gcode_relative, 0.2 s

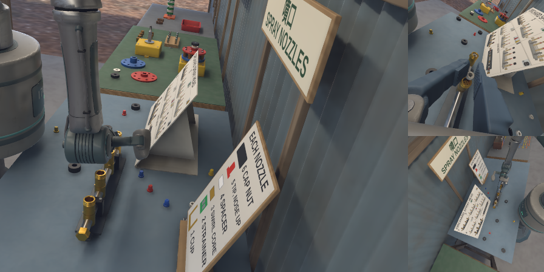R 362 -182 957, 23 87 -44, 97 -18 15, 15. Base. Camera 317 -1025 1460, 29 83 -48, 96 -24 16

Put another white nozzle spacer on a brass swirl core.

G91 G1 X0.9 Y-0.7 Z-11.8 A0.0 B0.0 C0.0 S9.9
